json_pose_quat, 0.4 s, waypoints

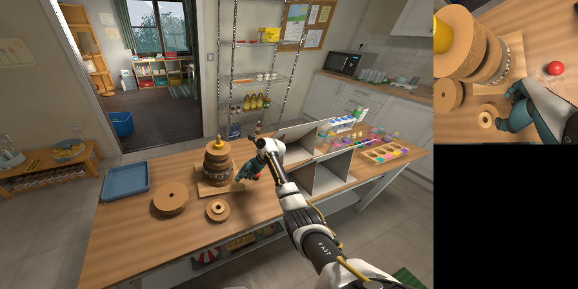R 520 -303 127, -26 82 -51, 65 -23 -72, 33, tips 15 13 125, 15 78 125, 6 44 74, -10 40 66, -21 39 60. Base. Head -20 36. Camera 81 -35 706, 75 -28 -60, -34 -94 0
{"arm": {"position": [0.520, -0.303, 0.127], "rotation": [0.493, -0.782, -0.375, -0.069], "gripper": 0.033, "thumb": [0.015, 0.013, 0.125], "index": [0.015, 0.078, 0.125], "middle": [0.006, 0.044, 0.074], "ring": [-0.010, 0.040, 0.066], "little": [-0.021, 0.039, 0.060]}, "base": [0.000, 0.000, 0.000], "head": [-0.350, 0.627]}

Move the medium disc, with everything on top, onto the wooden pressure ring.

{"arm": {"position": [0.563, -0.329, 0.142], "rotation": [0.565, -0.802, -0.152, -0.125], "gripper": 0.026, "thumb": [0.015, 0.018, 0.125], "index": [0.015, 0.073, 0.125], "middle": [0.006, 0.043, 0.074], "ring": [-0.010, 0.040, 0.065], "little": [-0.021, 0.039, 0.059]}, "head": [-0.347, 0.628]}
